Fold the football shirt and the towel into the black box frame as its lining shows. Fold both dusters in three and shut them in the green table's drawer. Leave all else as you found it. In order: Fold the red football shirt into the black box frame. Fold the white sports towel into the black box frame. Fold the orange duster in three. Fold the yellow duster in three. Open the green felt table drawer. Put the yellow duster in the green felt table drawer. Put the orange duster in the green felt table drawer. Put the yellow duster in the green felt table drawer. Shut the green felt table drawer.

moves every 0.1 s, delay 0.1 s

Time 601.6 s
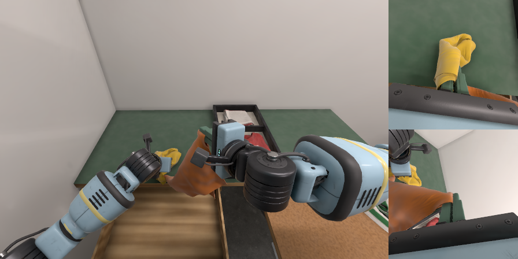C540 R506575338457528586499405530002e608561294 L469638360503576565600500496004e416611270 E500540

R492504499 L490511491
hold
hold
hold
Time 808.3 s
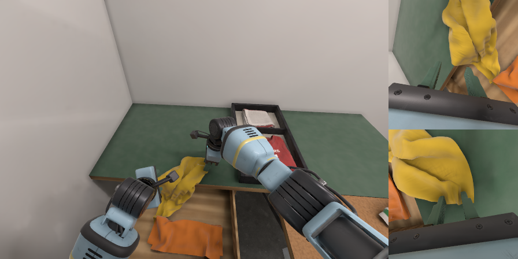C542 R513651363479598502507499600027e555585291 L471637336505574567521565427050e431629239 E505542

hold
hold
R501504499499500500496
hold
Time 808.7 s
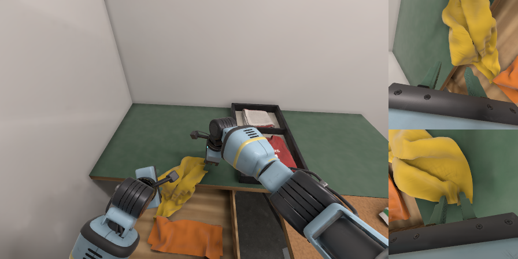C542 R513651363479598503507499600026e556585291 L471637336505574567521565427050e431629239 E505542

hold
hold
R501504499499500500494
hold
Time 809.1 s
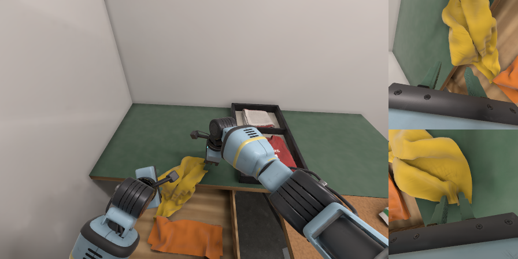C542 R513651363479598502507500600018e555585292 L471637336505574567521565427050e431629239 E505542

hold
hold
R500504499500500500495
hold
R501505498
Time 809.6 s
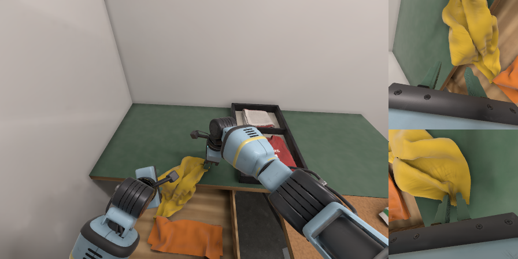C542 R513651363479598502507499600014e555585292 L471637336505574567521565427050e431629239 E505542

hold
R501504498499501499495
hold
R500504499499500500500
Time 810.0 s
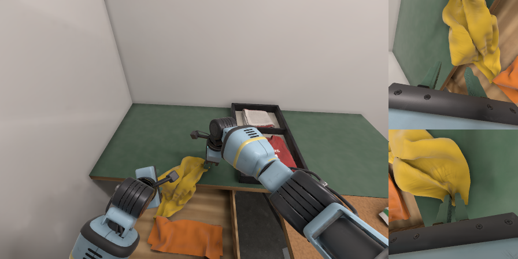C542 R513651363479598502508499600009e555585292 L471637336505574567521565427050e431629239 E505542

hold
R501505499499500500497
R501504499
R501504499500500500503
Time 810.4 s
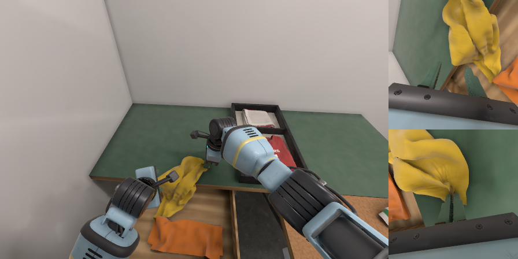C542 R513651363479598502507500600004e555584292 L470637336505574567521565427050e431629239 E505542

hold
R501504499500500500495
hold
hold
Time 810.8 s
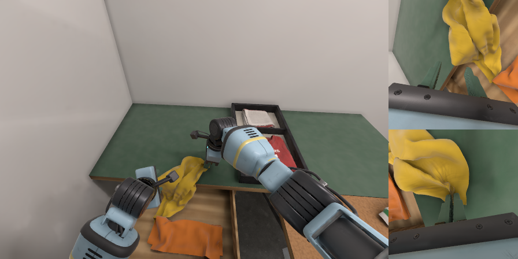C542 R513651363479598502507499600004e555585292 L471637336505574567521565427050e431629239 E505542

hold
R501505499
hold
hold
R501504499
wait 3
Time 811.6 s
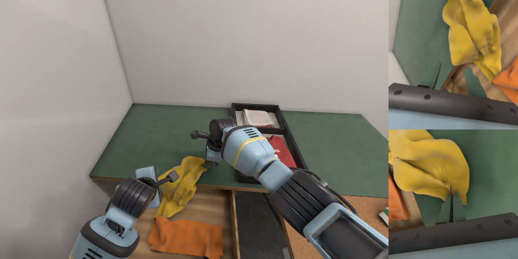C542 R513651363479598502507499600003e555585292 L471637336505574567521565427050e431629239 E505542

hold
R499499497
R498495495
R498490494499500500500
R498489494
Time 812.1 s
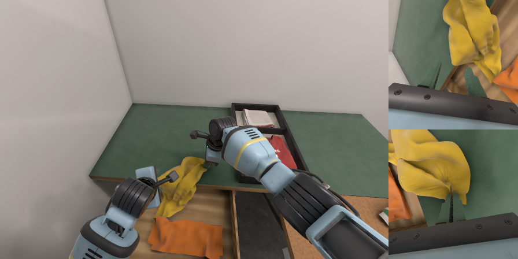C542 R513649361479598502507500600003e558587291 L470637336505574567521565427050e431629239 E505542

R498489495
R498489495
R497489495
R497489494
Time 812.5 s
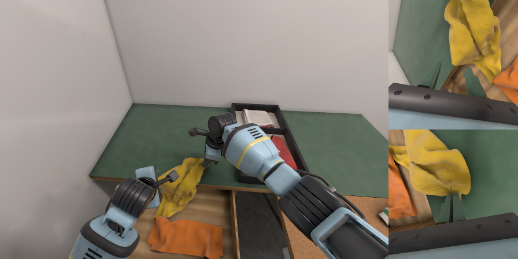C542 R512644359479598501507500600003e561588290 L471637336505574567521565427050e431629239 E505542

R497489493500501500500
R497489492502501501500
R497489491503500502500
R498489491
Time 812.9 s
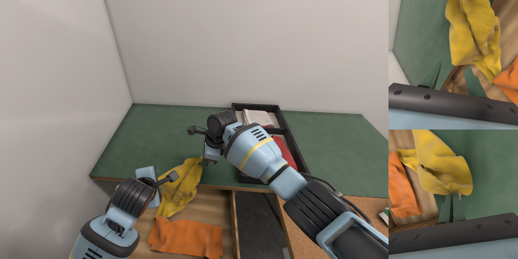C542 R510639355478597504508497600003e565591288 L471637336505574567521565427050e431629239 E505542

R497489491502500502500
R497489491503500502500
R497489491503500502500
R497489491503499501500
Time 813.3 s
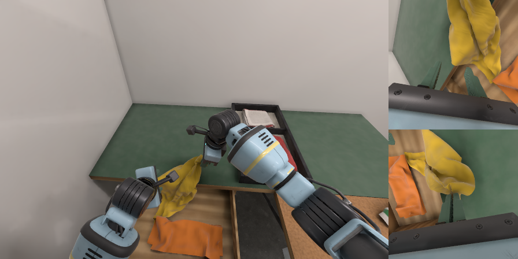C542 R509634351475597508508494599003e570594286 L471637336505574567521565427050e431629239 E505542

R497489492502499501500
R497489492502500502500
R497490492503500502500
R497492491503500501500
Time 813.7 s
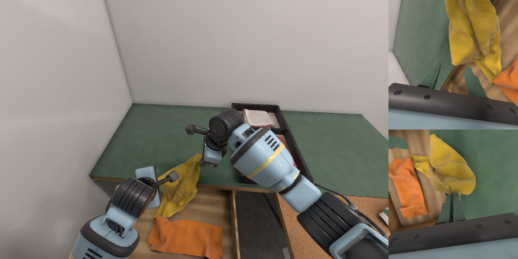C542 R508629347473596512508490599003e572596285 L471637336505574567521565427050e431629239 E505542

R497492491503500501500
R497491492503500502500
R497491492502499502500
R497492491502499502500
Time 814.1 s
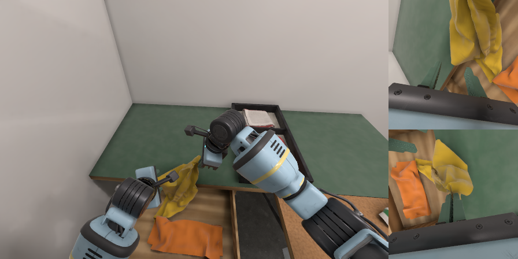C542 R507625344471594516507486599003e575598283 L470637336505574567521565427050e431629239 E505542

R497492491503500502500
R497492492503500501500
R497491492503500501500
R497492493503500502500
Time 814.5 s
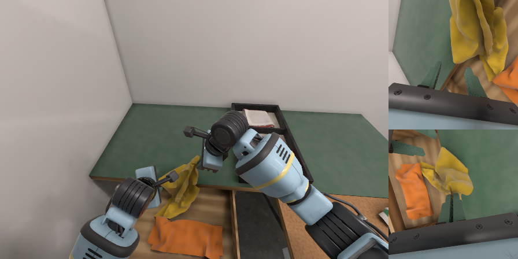C542 R505621340469593520508481598003e576600281 L471637336505574567521565427050e431629239 E505542

R498496495
hold
R500500500
hold
hold
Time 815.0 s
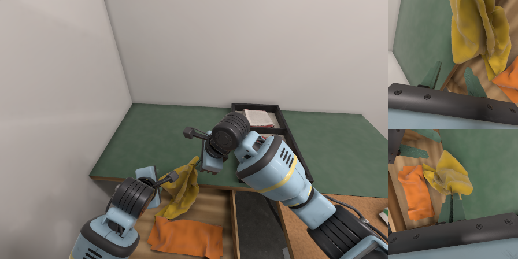C542 R505620339467592521508480598003e577600281 L471637336505574567521565427050e431629239 E505542

hold
hold
R500499501
hold
hold
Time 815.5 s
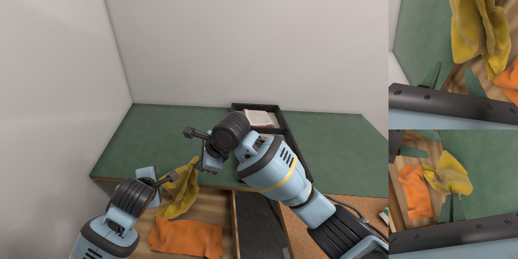C542 R505620339467592521508480598003e577600281 L471637336505574567521565427050e431629239 E505542

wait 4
R500500501 B499500500
R500500503 B497500500
R500500505 B495500500
R500500507 B493500500
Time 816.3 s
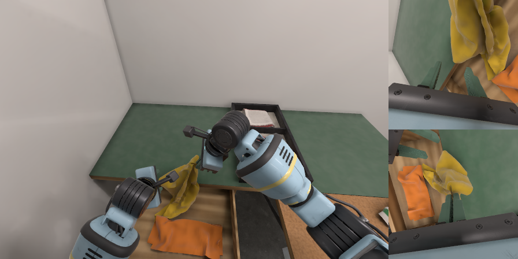C542 R505620340467592521508480598003e577600281 L470637336505574567521565427050e431629239 E505542

R501500509 B491499500
R501500510 B490499501
R501499511 B488499501
R501500513 B487500500
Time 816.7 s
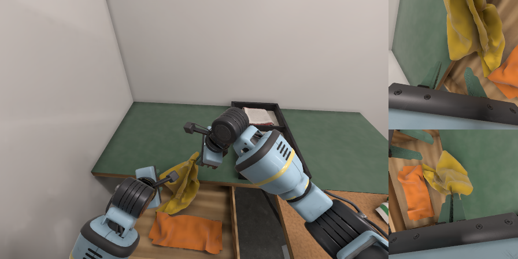C542 R505620345467592521508480598003e575598283 L470637336505574567521565427050e431629239 E505542

R501500514 B486500500
R501500515 B485499501
R501499516 B484499501
R502499516 B484499500
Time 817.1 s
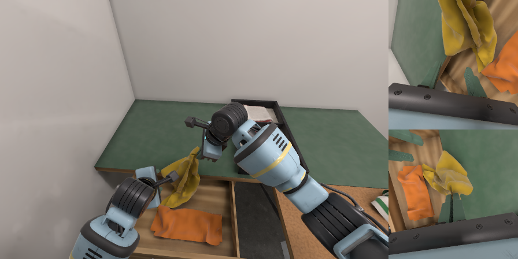C542 R506620351467592521508480598003e573595286 L470637336505574567521565427050e431629239 E505542

R501500515 B484499500
R501500515 B485499500
R501501514 B486500501
R502500514 B487500501
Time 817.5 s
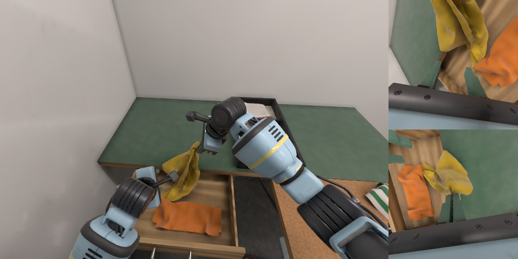C542 R506620358467592521508480598003e570591288 L470637336505574567521565427050e431629239 E505542

R501500512 B488500500
R501500511 B489499500
R501500509 B491499500
R501500507 B493500500
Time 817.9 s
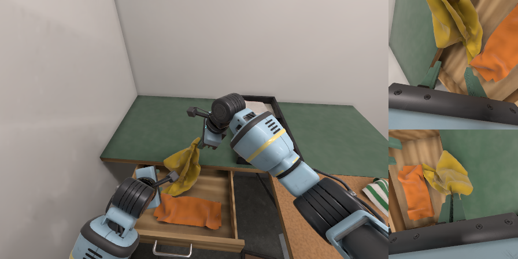C542 R507620363467592521508480598003e569588290 L471637336505574567521565427050e431629239 E505542

R500501505 B495500500
hold
R500500501
R501500501
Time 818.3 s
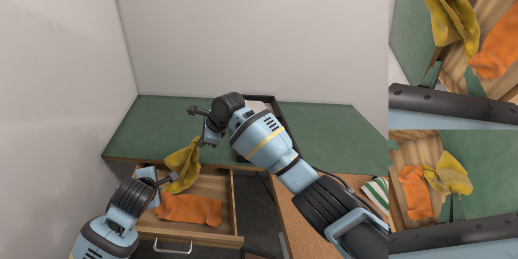C542 R507620364467592521508480598003e568588291 L471637336505574567521565427050e431629239 E505542

hold
hold
hold
hold
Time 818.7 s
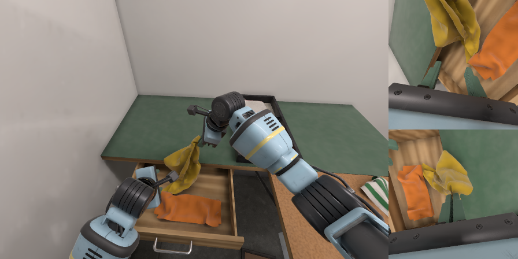C542 R507620364467592521508480598003e568588291 L471637336505574567521565427050e431629239 E505542

R498497498501500500500
R496495495502500500500
R495494493503500500500
R495494493503500500500
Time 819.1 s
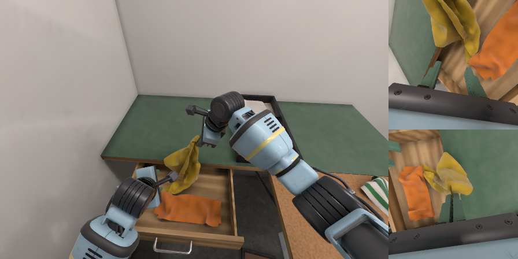C542 R505618362467591524508477597003e569589290 L471637336505574567521565427050e431629239 E505542

R495493494503500499500
R495493494503500499500
R495493494503500500500
R495494494503500500500
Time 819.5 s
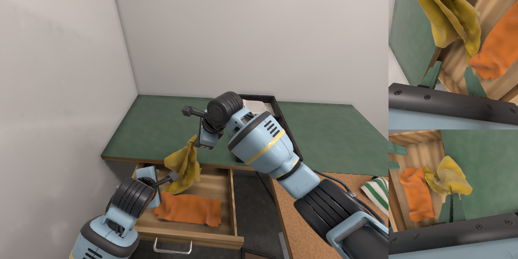C542 R503615359468591528508473596003e570590289 L471637336505574567521565427050e431629239 E505542

R495494494503500500500
R494493494
R494493494502500500500
R494493494503500500500
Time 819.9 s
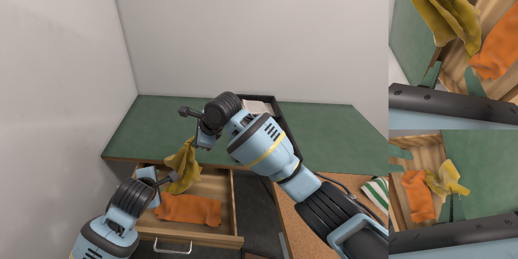C542 R501612357468589531508470595003e570591288 L470637336505574567521565427050e431629239 E505542

R495494494503500500500
R496494495503500500500
R497496497
hold
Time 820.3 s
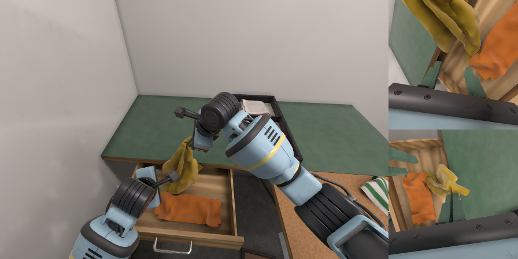C542 R499610354468588535508466594003e570592288 L471637336505574567521565427050e431629239 E505542

hold
R500500500
hold
hold
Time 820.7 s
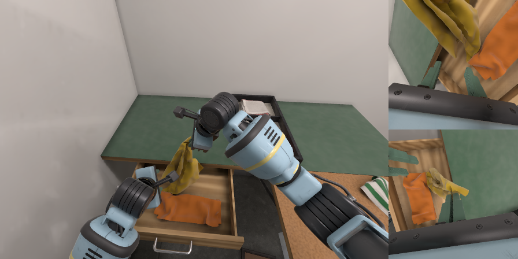C542 R499610354468588535508466594003e570592288 L471637336505574567521565427050e431629239 E505542

hold
hold
hold
hold
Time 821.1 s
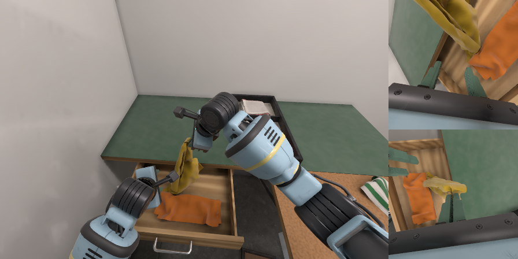C542 R499610354468588535508466594003e570592288 L471637336505574567521565427050e431629239 E505542

hold
hold
hold
hold
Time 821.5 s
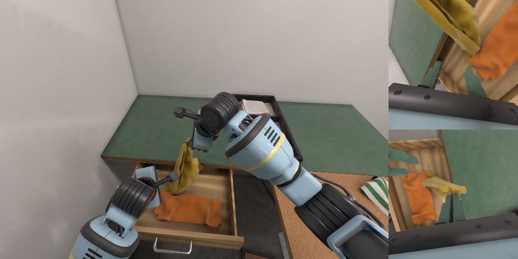C542 R499610354468588535508466594003e570592288 L471637336505574567521565427050e431629239 E505542

hold
hold
hold
hold
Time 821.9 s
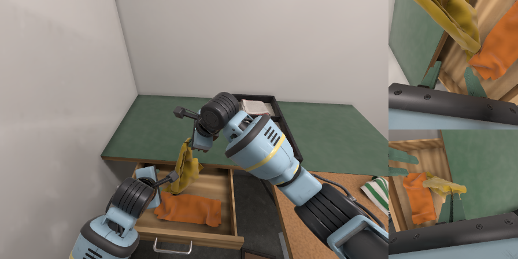C542 R499610354468588535508466594003e570592288 L471637336505574567521565427050e431629239 E505542

hold
hold
hold
hold
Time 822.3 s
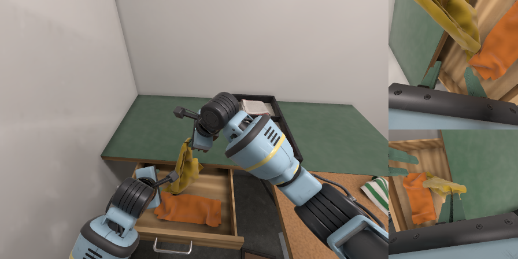C542 R499610354468588535508466594003e570592288 L471637336505574567521565427050e431629239 E505542

hold
hold
hold
R500500500498506502500
R500500500496513504500
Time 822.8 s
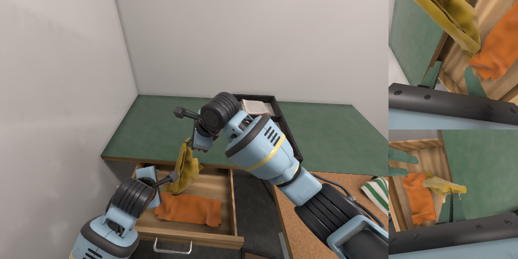C542 R499610354468588535512467594003e569592288 L470637336505574567521565427050e431629239 E505542

R500500500495515504500
R500500500495515504500
R500500501495515505500
R500500501495515505500
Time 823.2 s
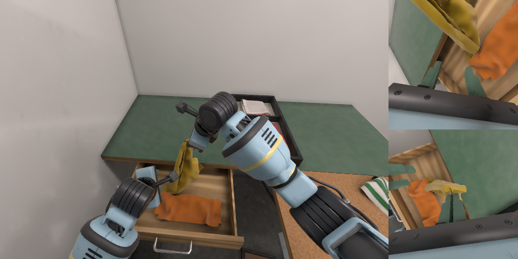C542 R499610355470589535535476591003e567593287 L471637336505574567521565427050e431629239 E505542

R500501500495515505500
R500501501495516505500
R500500501495516505500
R500500500495515505500
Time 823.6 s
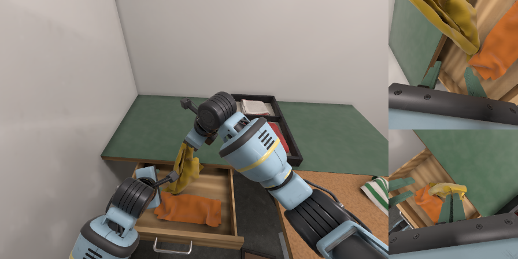C542 R499610355471589535556486581003e564595286 L470637336505574567521565427050e431629239 E505542

R500500500495515504500
R500500501495515504500
R500500501495515505500
R500501500494515505500
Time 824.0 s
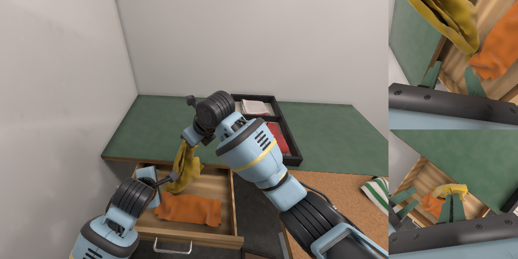C542 R499610355473590534574497567003e561596285 L471637336505574567521565427050e431629239 E505542

R500500500495515505500
R499500500495515505500
R500501500495515505500
R500500501495515505500
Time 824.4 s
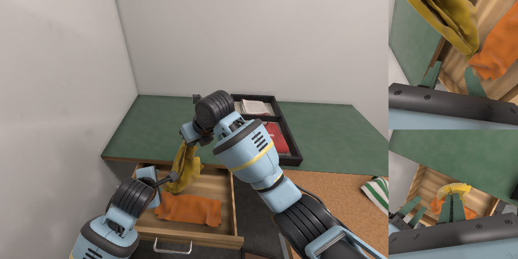C542 R499610355473591533587508548003e557597284 L471637336505574567521565427050e431629239 E505542

R500500501495515504500
R500500501495515504500
R500500500495515505500
R500500500495515505500
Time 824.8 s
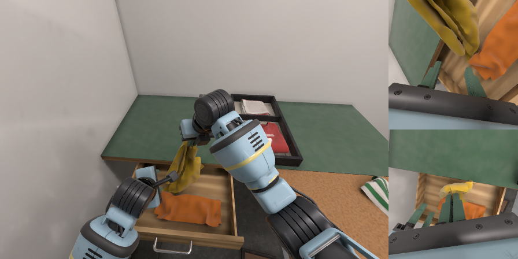C542 R499610355474591532595517527003e554597283 L471637336505574567521565427050e431629239 E505542

R500500501495515505500
R500500501495515505500
R500500500495515505500e498498501
R500501500495515505500e503497503
